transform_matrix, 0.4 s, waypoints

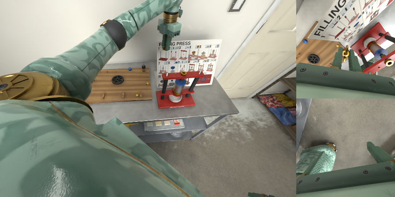R 351 -449 721, -1 0 -100, 0 -100 0, 110. L 610 324 1075, 0 0 -100, -23 -97 0, 17. Base. Head 40 55. Camera 124 47 1358, 44 37 -82, 64 -77 0
right matrix: 1.000 0.001 -0.006 0.351 0.001 -1.000 0.001 -0.449 -0.006 -0.001 -1.000 0.721; gripper: 0.110
left matrix: 0.973 -0.230 -0.002 0.610 -0.230 -0.973 0.004 0.324 -0.003 -0.003 -1.000 1.075; gripper: 0.017
base: 0.000 0.000 0.000
head: 0.695 0.954

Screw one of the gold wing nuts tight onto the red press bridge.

right matrix: 1.000 0.000 -0.001 0.351 0.000 -1.000 0.001 -0.449 -0.001 -0.001 -1.000 0.722
left matrix: 0.821 -0.571 0.001 0.608 -0.571 -0.821 -0.004 0.140 0.003 0.003 -1.000 1.085; gripper: 0.007
